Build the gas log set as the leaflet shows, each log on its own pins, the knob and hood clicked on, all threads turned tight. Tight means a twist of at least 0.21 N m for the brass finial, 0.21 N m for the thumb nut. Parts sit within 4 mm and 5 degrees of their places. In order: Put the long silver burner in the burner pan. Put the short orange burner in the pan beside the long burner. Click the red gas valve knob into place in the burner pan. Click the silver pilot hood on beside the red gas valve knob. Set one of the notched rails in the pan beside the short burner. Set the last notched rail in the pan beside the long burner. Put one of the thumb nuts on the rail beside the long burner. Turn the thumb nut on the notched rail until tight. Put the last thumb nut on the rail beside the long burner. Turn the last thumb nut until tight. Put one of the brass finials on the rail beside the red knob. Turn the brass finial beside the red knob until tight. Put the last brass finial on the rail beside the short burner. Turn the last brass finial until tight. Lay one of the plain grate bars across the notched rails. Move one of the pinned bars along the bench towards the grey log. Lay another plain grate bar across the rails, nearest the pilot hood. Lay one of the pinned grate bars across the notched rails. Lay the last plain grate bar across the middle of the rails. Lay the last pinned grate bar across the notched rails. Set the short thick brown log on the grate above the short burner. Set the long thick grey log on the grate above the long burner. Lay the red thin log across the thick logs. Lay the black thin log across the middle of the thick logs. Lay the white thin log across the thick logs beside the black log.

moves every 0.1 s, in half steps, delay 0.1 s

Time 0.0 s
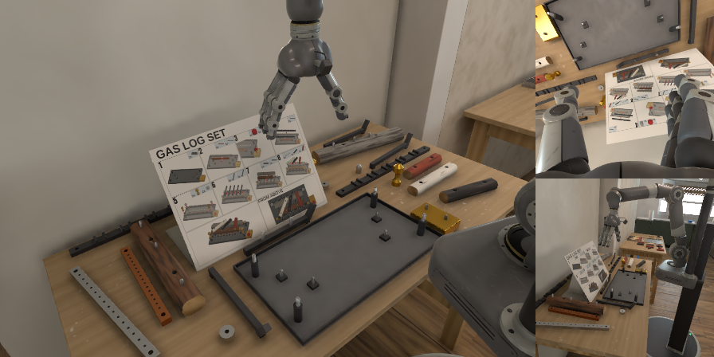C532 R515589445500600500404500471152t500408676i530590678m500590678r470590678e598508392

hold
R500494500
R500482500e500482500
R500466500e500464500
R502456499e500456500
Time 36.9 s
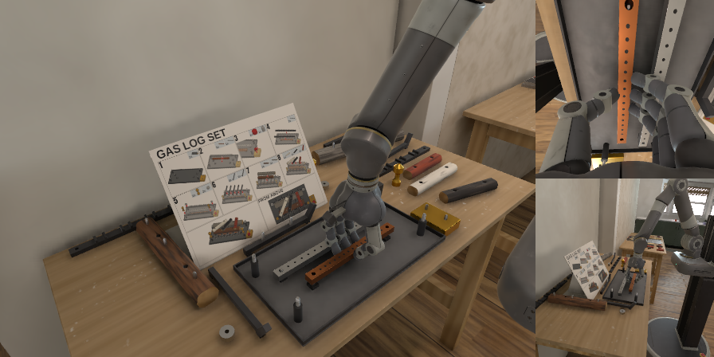C532 R538653407497600505442494581015t500479674i530517678m500517678r470518677e581497380

R500510500
R500510500
R500510500
R502508499
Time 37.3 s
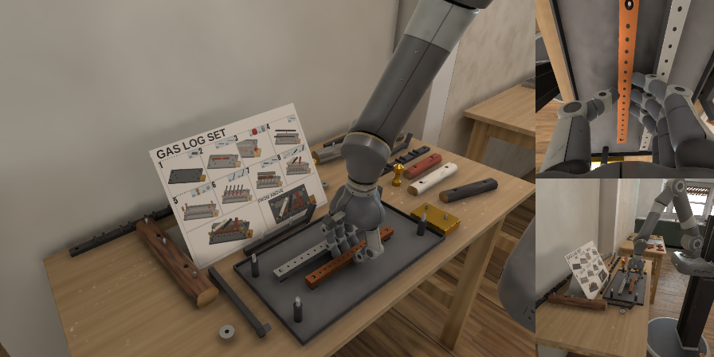C532 R538656407497600504442494581015t500479674i530517678m500517678r470518677e579499381

hold
hold
R500500500t500526488i500485494m500484494r500485494
Rt500508498i500495499m500495499r500495499
Rt500499500i500501500m500501500r500501500
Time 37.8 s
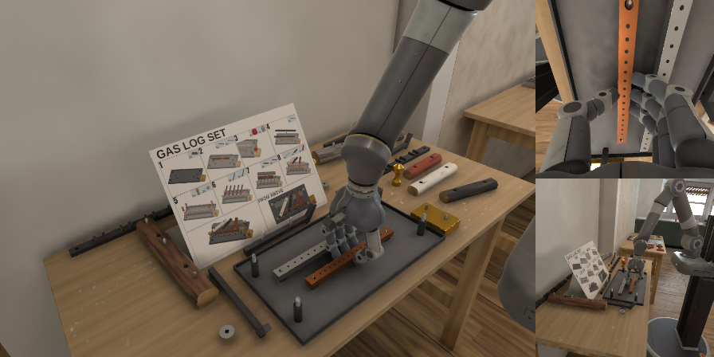C532 R538656407496600505442494581015t500479674i530518678m500518678r470518678e579499381

Rt500498500i500502500m500502500r500502500
R500500500t500497500i500503500m500503500r500503500
hold
R500496500
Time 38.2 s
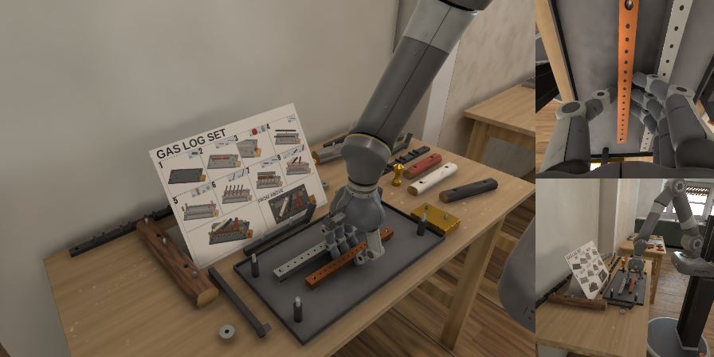C532 R538656407496600505442494581022t500475675i530521678m500521678r470521678e579499381

R500484500i500503500m500503500r500503500
R500470500
R500464500i500503500m500503500
R501468502t500499501
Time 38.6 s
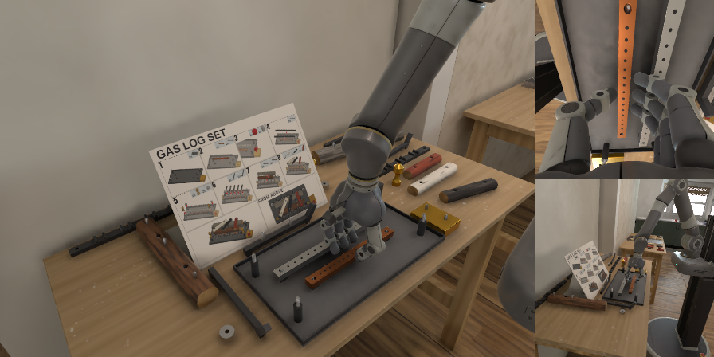C532 R538651407496600505442494581025t500475675i530523678m500524678r470524678e583496379

R501482502r500501500
R500494500
Rt500499500
hold
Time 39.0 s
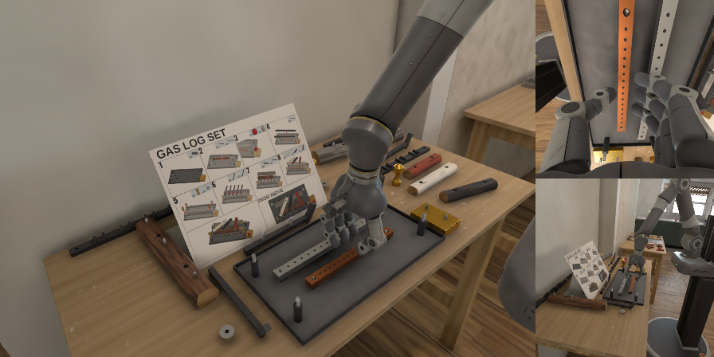C532 R538648407496600505442494581028t500474676i530524678m500525678r470524678e585495378

Rt500499500i500501500r500501500
Rt500490504i500514503m500509503r500514503
Rt500469507i500547504m500531506r500547504
Rt500449504i500575493m500552503r500575493
Rt500444497i500581478m500555497r500581478
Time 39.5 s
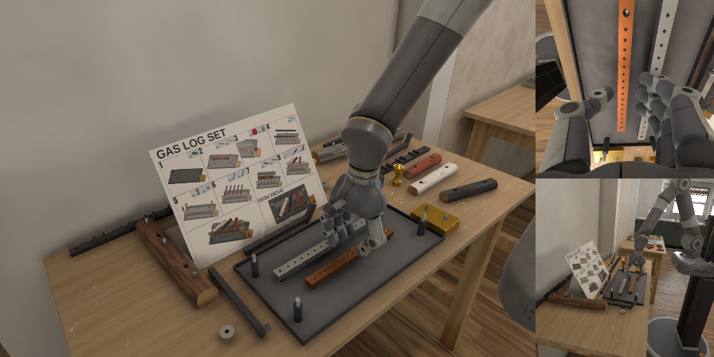C532 R538648407496600505442494581062t500457681i530552684m500543684r470552683e585495378

Ri500557475m500538494r500557475
Rt500476493
Ri500511491m500506497r500511491
Rt500496498
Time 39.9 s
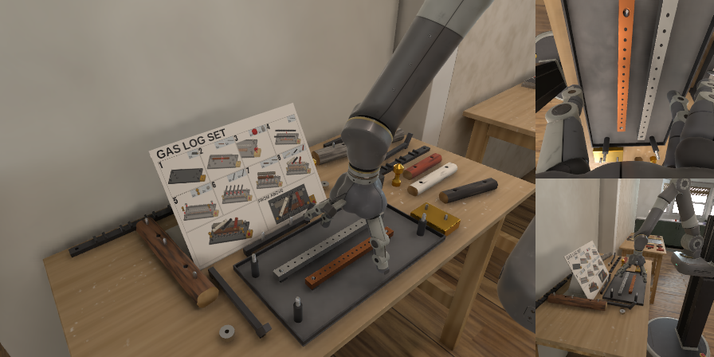C532 R538648407496600505442494581152t500410677i530622659m500589679r470622659e585495378

R502500504t500502499i500502498m500497499
R507498517500504500500t500511500m500489500
R513496538500510500500m500488500
R522494569498516501500t500510499m500489500
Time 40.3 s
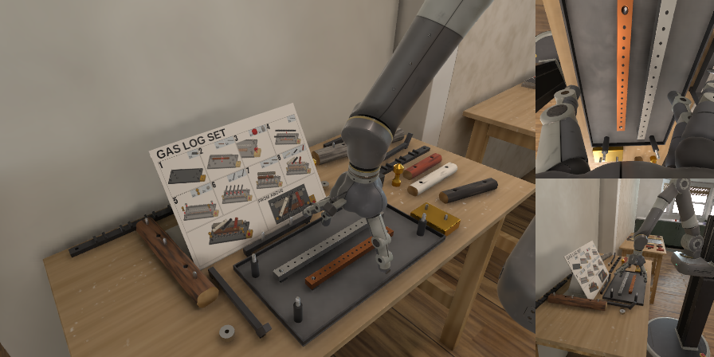C532 R539648409497600505444494583144t500415677i530625657m500582679r470625657e586495379

R531494595498524501500t500508499m500489499
R536492613498530501500t500507499m500489499
R536490619498532501500t500506500m500489500
R536490624498534501500t500507500m500487500
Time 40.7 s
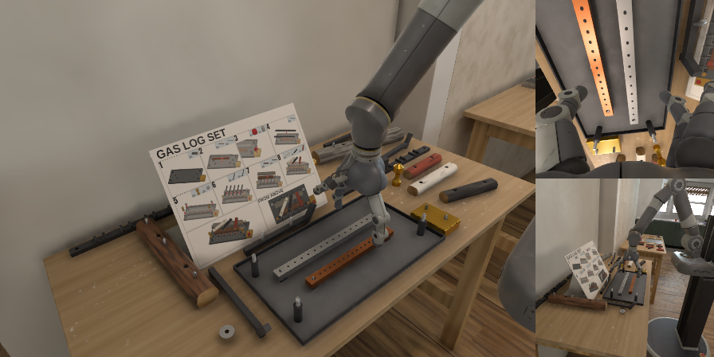C532 R546646431497600504461495592120t500425676i530625657m500568678r470625657e589497390

R534490624498536501500t500508500m500487501
R532490625500540500500t500508500m500488500
R528490625500542500500t500509500m500488500
R524490626500544500500t500509500m500488500
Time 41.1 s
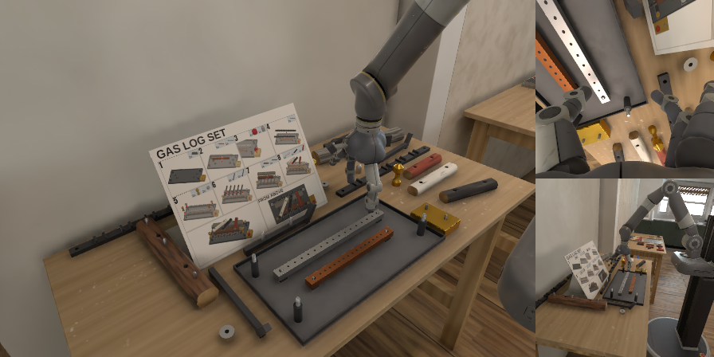C532 R552644456497600503486497599100t500432676i530625657m500555678r470625657e589501398

R520490628501548502500t500509500m500488500
R513490626499554503500t500510500m500488500
R506490625498558501500t500510500m500488500
R494492622500564500500t500510500m500495500
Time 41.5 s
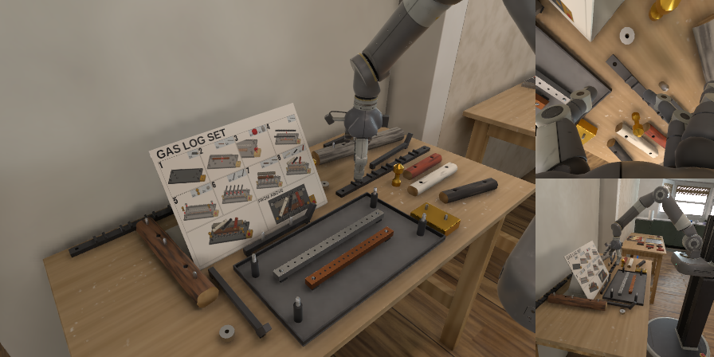C532 R557642488498600501530499596073t500443676i530625657m500539678r470625657e585515415

R478492615500570500500t500510500m500495500
R457494596500576500500t500511500
R438498575500582500500t500512500
R419500551500584500500t500512500
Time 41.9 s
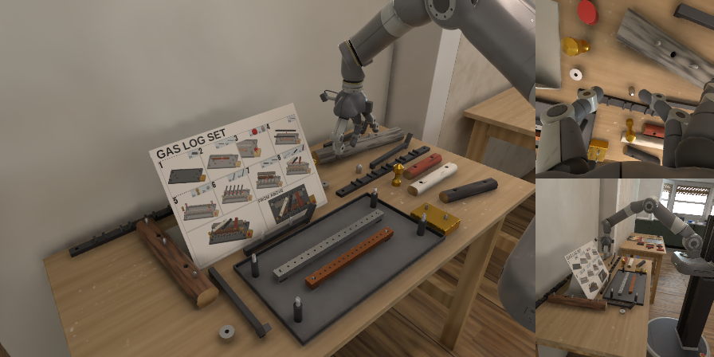C532 R551641511499600500577501564056t500454676i530625657m500533678r470625657e576534425

R399504522500584500500t500503499i500499501m500494499r500499501
R388510497502580499500t500502500i500499500m500499500r500500501
R391514476502568499500t500506499i500499501m500494499
R412516469500552500500t500516496i500495505m500482494r500495504
